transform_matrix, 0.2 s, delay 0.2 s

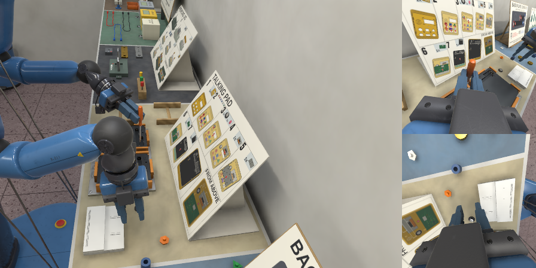R 382 -338 79, 14 -6 -99, -99 3 -15, 29. L 415 -8 131, 65 -68 -34, -72 -69 0, 13. Base. Camera 366 -818 667, 25 77 -58, 97 -22 12
right matrix: -0.034 -0.989 0.145 0.382 -0.998 0.026 -0.058 -0.338 0.054 -0.147 -0.988 0.079; gripper: 0.029
left matrix: 0.235 -0.723 0.650 0.415 -0.250 -0.691 -0.678 -0.008 0.939 -0.003 -0.343 0.131; gripper: 0.013
base: 0.000 0.000 0.000

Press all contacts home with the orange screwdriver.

right matrix: -0.034 -0.989 0.144 0.382 -0.998 0.026 -0.058 -0.338 0.054 -0.146 -0.988 0.079
left matrix: 0.234 -0.720 0.653 0.419 -0.250 -0.693 -0.676 0.026 0.939 -0.005 -0.343 0.127; gripper: 0.000
